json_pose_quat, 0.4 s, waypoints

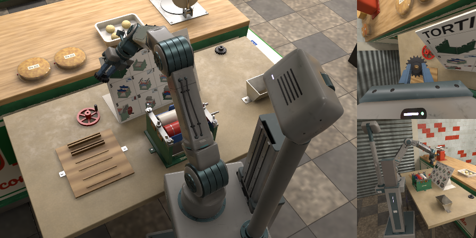R 328 -535 1074, 63 -5 -78, -76 -27 -60, 27. Base. Camera 317 586 2103, -17 -62 -76, -98 21 4
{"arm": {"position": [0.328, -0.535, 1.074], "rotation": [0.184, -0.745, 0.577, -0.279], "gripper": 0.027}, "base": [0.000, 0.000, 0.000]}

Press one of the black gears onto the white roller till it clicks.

{"arm": {"position": [0.205, -0.453, 1.071], "rotation": [0.278, -0.685, 0.593, -0.319], "gripper": 0.000}}
